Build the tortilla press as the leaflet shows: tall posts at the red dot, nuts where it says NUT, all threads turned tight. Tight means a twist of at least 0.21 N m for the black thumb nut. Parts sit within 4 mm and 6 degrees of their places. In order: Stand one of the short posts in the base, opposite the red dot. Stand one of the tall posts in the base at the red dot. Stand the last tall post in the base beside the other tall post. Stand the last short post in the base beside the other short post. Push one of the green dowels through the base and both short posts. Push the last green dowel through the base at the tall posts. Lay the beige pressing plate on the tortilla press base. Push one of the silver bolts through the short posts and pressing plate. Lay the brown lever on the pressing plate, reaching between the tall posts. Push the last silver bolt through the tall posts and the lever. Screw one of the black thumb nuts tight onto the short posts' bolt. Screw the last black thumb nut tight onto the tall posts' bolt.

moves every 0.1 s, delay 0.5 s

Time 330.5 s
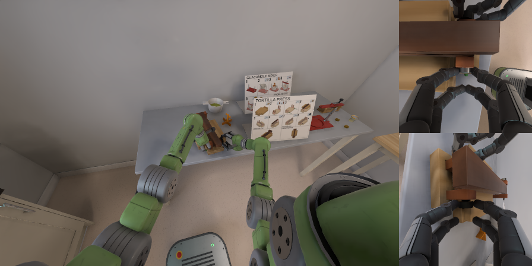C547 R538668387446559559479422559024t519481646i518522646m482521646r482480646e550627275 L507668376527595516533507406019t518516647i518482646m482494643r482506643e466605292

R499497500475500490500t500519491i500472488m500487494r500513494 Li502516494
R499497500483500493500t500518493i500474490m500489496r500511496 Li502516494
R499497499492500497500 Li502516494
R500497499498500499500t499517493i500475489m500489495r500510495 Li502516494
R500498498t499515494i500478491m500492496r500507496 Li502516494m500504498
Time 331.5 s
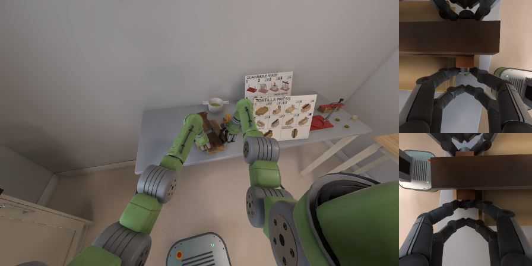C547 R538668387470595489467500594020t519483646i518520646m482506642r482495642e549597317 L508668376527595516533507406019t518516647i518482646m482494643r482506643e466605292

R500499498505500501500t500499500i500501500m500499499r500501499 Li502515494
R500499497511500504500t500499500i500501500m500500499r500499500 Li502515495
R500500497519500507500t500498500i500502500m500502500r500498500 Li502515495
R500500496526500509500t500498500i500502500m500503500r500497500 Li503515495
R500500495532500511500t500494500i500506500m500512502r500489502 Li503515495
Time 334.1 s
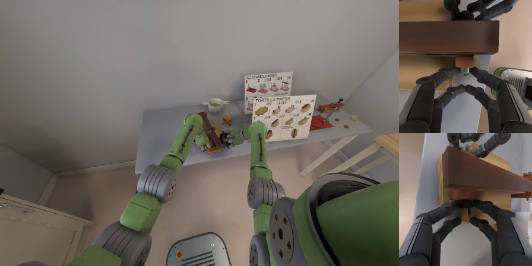C547 R538668388453581535472449581021t519482646i518519646m482512644r482489644e551617287 L507668376527595516533507406019t518516647i518481646m482494643r482507643e466605293

Rt499522491i500467484m500484492r500516492 Li503516495
Rt499521491i500469485m500485492r500515492 Li503516494
Rt500520492i500471487m500487494r500512494 Li503515494m500504498r500496498
Rt500517493i500474489m500491496r500509496 Lt500490496i503514494m500503498
Rt500515494i500477491m500493497r500506497 Li503514495m500503499r500497499
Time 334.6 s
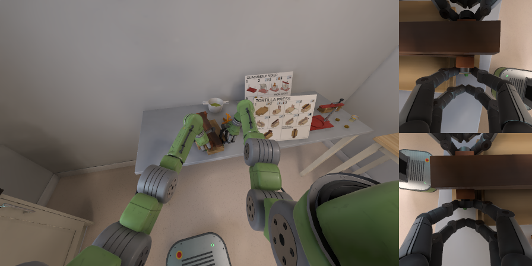C547 R538668387470595490467499594019t519483646i518519646m482505641r482495641e550597315 L508668376527595516533507406019t518516647i518481646m482494643r482506643e466605292

Rt500513495i500480492m500496498r500504498 Lt499491496i503513495m500502499
Rt500512496i500482494m500498499r500502499 Lt499490496i503514495m500503499
Rt500511496i500483494m500499499r500501499 Li503514495m500504498r500496498
R500499499i500484495m500499500r500501500 Lt500489496i503516495m500505498r500495498
Rt500510496i500485495m500499500r500500501 Li503516494
Rm500500501 Li503516494
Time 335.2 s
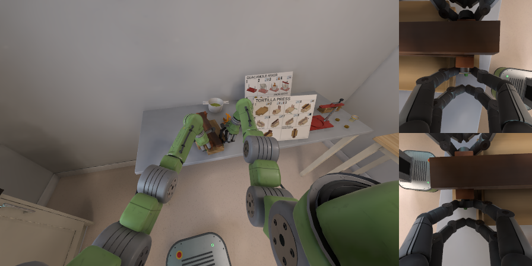C547 R538668387470595489467500594020t518483646i518519646m482506642r482494642e549596317 L508668376527595516533507406019t518516647i518481646m482493643r482506643e466605292

Rt500509497i500486495 Li503516494
R499498498501500500500t500505499i500493498r500500499 Li503515494m500504498r500496498
R499498498502500501500t499500500i500500501m500500499 Li503515494
R500499498506500502500t500499500i500501500m500501499r500499499 Lt500490496i503514494r500497498
R500500498512500504500t500499499i500502499m500502499r500498500 Li503514495
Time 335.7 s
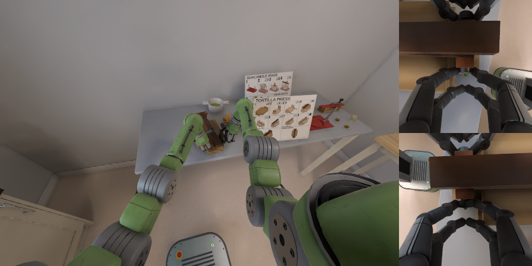C547 R538668387470595489467500594021t519482647i518519647m482507643r482493643e549596317 L508668376527595516533507406019t518516647i518482646m482494643r482506643e466605292

R500500497520500507500t500498499i500502499m500503500r500497500 Li503514495
R500500495527500510500t500497500i500504500m500504501r500496501 Lt500488496i503516495m500505498r500495498
R500500495533500512500t500494500i500505500m500511502r500488502 Lt500487495i503517494m500507497r500493497
R500501495538500514500t500496500i500503500m500512503r500487503 Li503518493
R500502496540500515500t500498500m500511503r500489503 Lt500488495i503517493m500506497r500494497
R501501496534500512500m500507502r500493502 Lt500489495i503516494m500504498r500495498
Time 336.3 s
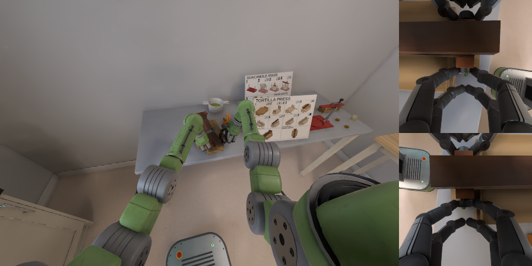C547 R539668387468595498467490594025t518480647i518520647m482508642r482492642e550600311 L508668376527595516533507406019t518516647i518482646m482494643r482506643e466605292

R501501497525501508500m500504501r500496501 Lt500490496i503515495m500503499r500496499
R500501499514501505500 Li503514495
Lt500489496i503515494m500504498r500496498
Li503515494
Li503515495m500504498
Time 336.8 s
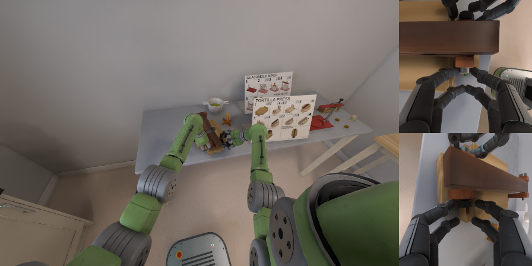C547 R538667388449571549475433570034t518474647i518525647m482520645r482479645e551620282 L507668376527595516533507406018t518516647i518482646m482494642r482506643e466605292

Rm500501501 Li503514495
Li503514495
Li503515495
R498500498 Li503514495
Li503514495
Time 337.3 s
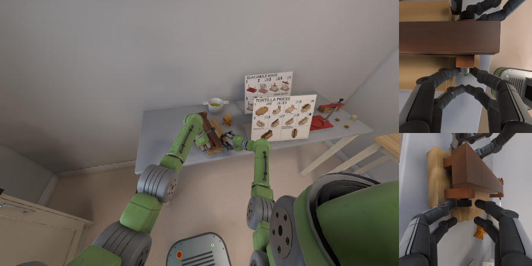C547 R539667388444553564482417553034t518475647i518525647m482524646r482476646e550626274 L507668376527595516533507406019t518516647i518482646m482494643r482506643e466605292

Lt500490496i503514495
Li503514495
Li503514495
R500499499t500505500i500495500m500494500r500504501 Lt500489496i503515495
R501498498499499499500 Li503515495
R500498498495499498500t500505500i500495500m500494500r500505500 Li503515495
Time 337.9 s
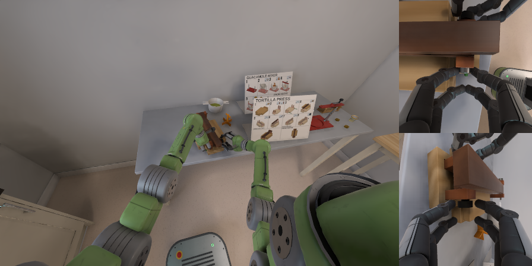C547 R538668387444553564482417553034t518475647i518525647m482525647r482476646e550626274 L507668376527595516533507406019t518516647i518482646m482494643r482506643e466605292

R499498499489500496500t500505500i500495500m500495500r500506500 Li503515495
R498498501479500492500t500505499i500493498m500492498r500508498 Lt500490496i503514495
R498497502467500488500t500515494i500477491m500478490r500522491 Li503514495m500503499r500497499
R498497502461500486500t500524488i500464481m500467481r500533481 Li503514495
R499497502462500486500t500522489i500468483m500475485r500525485 Li503514495
R499497502465500487500t500519492i500471487m500485493r500515493 Li503514495
R499497501471500489500t500517493i500474489m500488495r500512495 Li503514494
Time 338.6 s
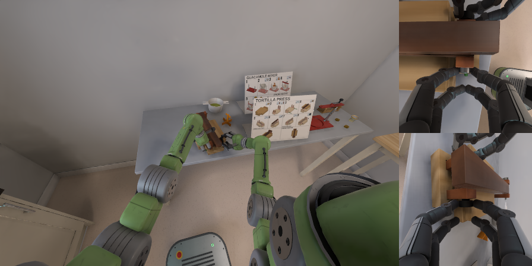C547 R538668387446562557479424562023t518481647i518520647m482518647r482481647e550624276 L507668376527595516533507406019t518516647i518481646m482494643r482506643e466605292

R499497500478500491500i500475490r500511495 Li503515494
R499497499487500494500t500516494i500477491m500490496r500510496 Li503515494r500496498
R500498499t500514495i500479493m500492497r500508497 Li503515495m500504498
Rt500513495i500481493m500494497r500506497 Lt500489496i503515495r500495498
Rt500511496i500483494m500496498r500504498 Li503515494
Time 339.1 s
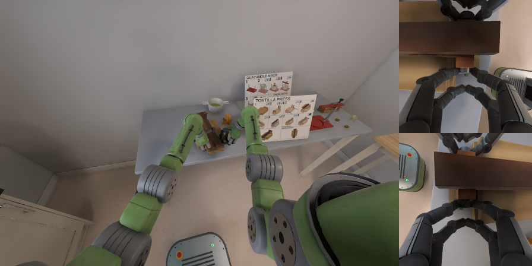C547 R539668387464593505467483593020t519483646i518518646m482505641r482494642e551605304 L508668376527595516533507406019t518516647i518481646m482494643r482507643e466605292

Rt500509497i500486496m500499500r500501500 Li503516494
Rt500506498i500490497m500500501r500501500 Lt500490496i503515494r500496498
R499499499501500500500t500503499i500496499m500499500r500501500 Li503515495
R499499498503500501500t500500499i500501500m500499500r500500499 Li503514495m500503499r500497499
R500499498508500503500t500499500m500500499 Li503515495
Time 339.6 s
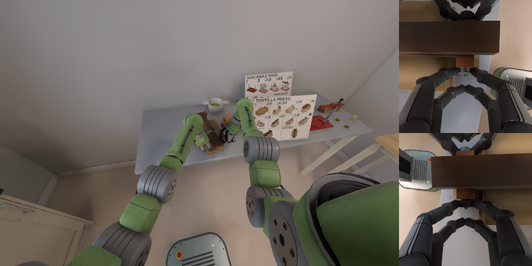C547 R539668387471595489467500594020t519483646i518519646m482505642r482493643e549596317 L508668376527595516533507406019t518516647i518481646m482494643r482506643e466605292

R500500498514500505500t500499500i500502500m500501499r500499500 Li503515495
R500500497523500508500t500498500i500502500m500503500r500498500 Li503515494
R500500495530500511500t500495500i500505500m500507501r500493501 Li503514495
R500500494535500513500t500494500i500506500m500514502r500487502 Lt500491496i503514495
R500500495539500514500t500496500i500504500m500514503r500487503 Li503514495
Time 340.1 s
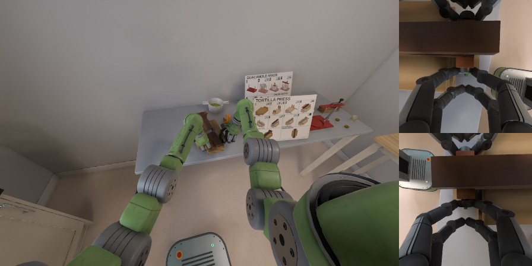C547 R539667387470595492467497594023t519481647i518520647m482506643r482492643e550597316 L508668376527595516533507406019t518516647i518481646m482494643r482506643e466605292

R500501496539500513500i500501500m500511503r500490503 Li503514495
R500501497532501511500i500499500m500507502 Lt500489496i503516494m500505498r500495498
R501501499522501508500r500497501 Lt500487495i503518493m500507496r500493496
Rr500498500e498532489 Li503518493
R500500499503500501500 Li503518493m500507497
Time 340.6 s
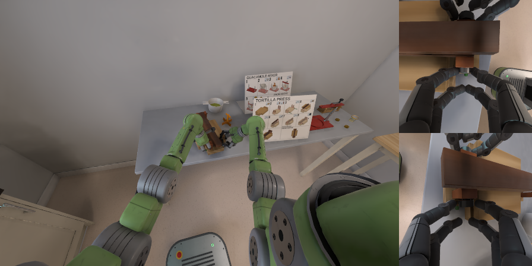C547 R539668387454581536471448580034t519475647i518526647m482515644r482484644e551613292 L507668376527595516533507406019t518516647i518481646m482493643r482507643e466605292

Lt500488495i503518493r500494497
Li503518493r500493497
R498499499t500505500i500495500m500495500r500505500 Li503518493
R497499499499500500500i500494500 Li503518493
R497499499496500499500t500505500m500495500r500505500 Li503518493
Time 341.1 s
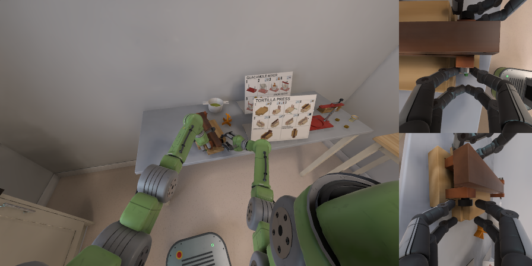C547 R539667387445554564481417553035t519475647i518525647m482524647r482476647e550626274 L507668376527595516533507406018t518516646i518481646m482494642r482506642e466605292

R498499499490500496500t500505500i500494500m500495500r500505500 Li503518493
R498498500481500493500t500508497i500488496m500489496r500511496 Li503518493
R498498501469499489500t500520491i500470485m500471486r500529486 Li503518493m500506497r500494497
R498497502461500487500t500527485i500460476m500464478r500536478 Li502518493
R499497502462500486500t500520491i500469485m500480490r500520490 Li502518493
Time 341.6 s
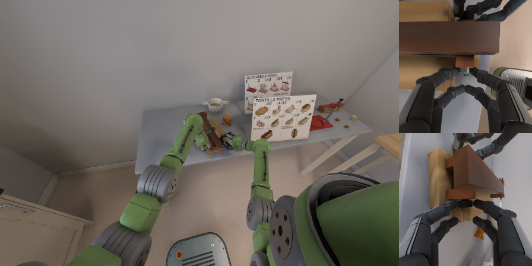C547 R538668387445554563481418554026t519479647i518521647m482521647r482479647e549626274 L507668376527595516533507406018t518516646i518481646m482494643r482506643e466605292

R499497502464500487500t500519492i500472487m500487494r500513494 Li502519493r500493497
R499497501470500489500 Li502519493m500507497
R499497500476500491500t499518492 Li502519493
R499497500486500494500i500473488m500488494r500512494 Li502518493
R499498499495500497500t500517493i500474489 Li502518493m500506497
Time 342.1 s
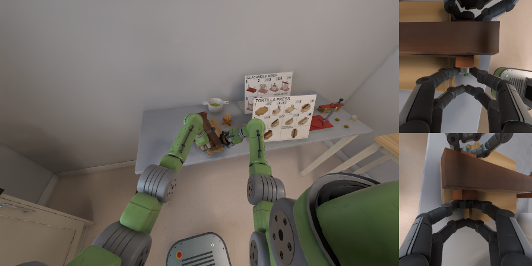C547 R538668387456585529470456585019t519483646i518518646m482505641r482495641e551615290 L507668376527595516533507406018t518516646i518481646m482494643r482506643e466605292

Ri500475489m500489495r500511495e499517503 Li502518493
R500498498t500516493 Li502518493
R500498499500500500500i500476490m500490495r500510495 Li502518493
Li502518493
Rt500510496i500484494m500494497r500506497 Li502518493
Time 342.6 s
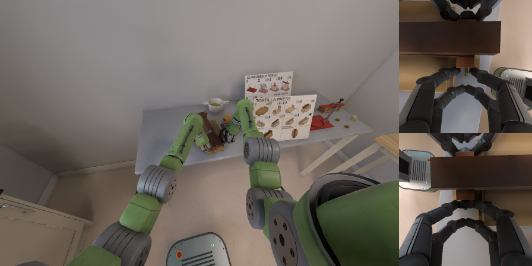C547 R538668386470595490467500594020t518482646i518518646m482505642r482494641e550597315 L508668376527595516533507406018t518516646i518481646m482494643r482506643e466605291

R499499498501500500500t500502499i500496499m500498499r500502499 Li502518493
R499499498504500501500t500499500i500501500m500501500r500499500 Li502518493
R500499498510500503500t500499500i500502500m500501500r500499500 Li502518493
R500500497517500506500t500499500i500502500m500502500r500498500 Li502518493
R500500496525500509500t500498500i500502500m500502500r500498500 Li502518493
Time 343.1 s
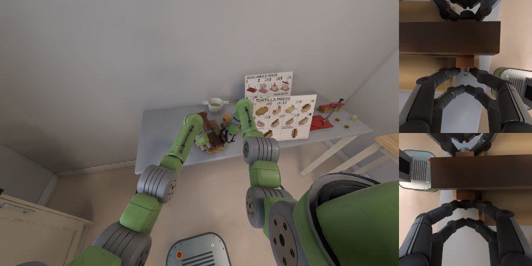C547 R538668387471595490467500594020t519482646i518518646m482505642r482494642e549597316 L508668376527595516533507406018t518516646i518481646m482494643r482506643e466605292

R500500495531500511500t500494500i500505500m500510502r500490502 Li502518493
R500500495536500513500i500505500m500513503r500487503 Li502518493
R500501496540500515500m500513503r500487503 Li502518493
R500501496538500513500t500500501i500501500m500509502r500491502 Li502518493
R501501497530500510500t500501500m500506502r500494502 Li502518493
